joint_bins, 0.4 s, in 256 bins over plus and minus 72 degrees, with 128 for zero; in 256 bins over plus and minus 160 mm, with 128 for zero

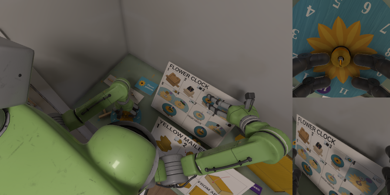R joints 58 -9 60 86 117 -143 100, 460 -418 360, 74 35 -57, 43 -90 0, 126, tips 18 -74 147, 18 74 147, -18 74 147, -18 -74 147. L joints -33 -33 70 63 44 -124 -5, 371 7 62, 0 0 -100, -14 99 0, 30, tips 18 23 131, 18 -23 130, -18 -22 130, -18 23 130. Torso joints 765. Base. Camera 39 -274 991, 43 21 -88, 40 -92 -2

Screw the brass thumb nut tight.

128 128 128 128 128 128 128 255 128 128 128 128 128 128 128 128 128 128 128 128 129 117 142 121 124 135 206 61 128 128 128 128 128 128 128 128 128 128 128 128 128 128 128 128
